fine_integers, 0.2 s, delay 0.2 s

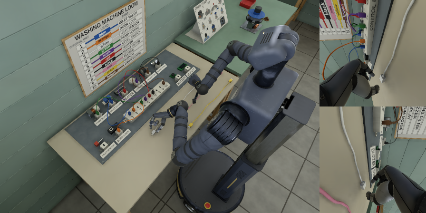R 445 -287 40, 2 -79 -62, 100 3 0, 16, tips 15 25 124, 15 68 125, 7 43 74, -10 40 66, -21 39 60. L 432 203 41, -14 75 -64, -98 -18 0, 15, tips 15 -25 124, 15 -68 126, 7 -43 74, -10 -40 66, -22 -40 59. Base. Camera 11 712 1194, 35 -46 -81, -77 -63 3
44515,-28663,3968,16504,17018,-8039,1559,1470,2516,12442,1471,6827,12502,655,4323,7413,-1014,4030,6636,-2095,3878,5997,43186,20299,4093,-18765,15593,8721,1544,1518,-2526,12433,1496,-6836,12559,661,-4304,7426,-993,-3978,6581,-2175,-3957,5903,0,0,0

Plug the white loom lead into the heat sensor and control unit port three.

44426,-28588,2032,16503,17024,-8038,482,1573,3105,12361,1585,6308,12443,606,4322,7301,-1025,4068,6551,-2097,3929,5836,43229,20249,2038,-18803,15677,8739,1362,1524,-2703,12423,1514,-6562,12552,661,-4404,7427,-1000,-3999,6570,-2075,-3857,5903,-5,0,-1
